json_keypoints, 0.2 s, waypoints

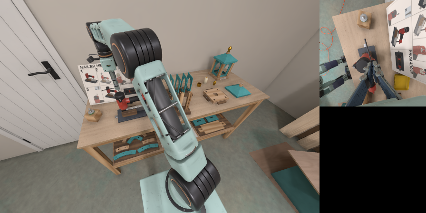R 589 203 229, 0 0 -100, 100 5 0, 3. Base. Camera -3 111 616, 66 -20 -72, -30 -96 0
{"arm": {"points": [589.2, 202.3, 348.9, 577.5, 202.1, 228.9, 600.4, 203.2, 228.9]}, "base": [0.0, 0.0, 0.000]}

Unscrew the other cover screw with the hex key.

{"arm": {"points": [591.5, 202.5, 348.9, 581.7, 206.3, 228.9, 599.9, 197.9, 228.8]}, "base": [0.0, 0.1, 0.000]}
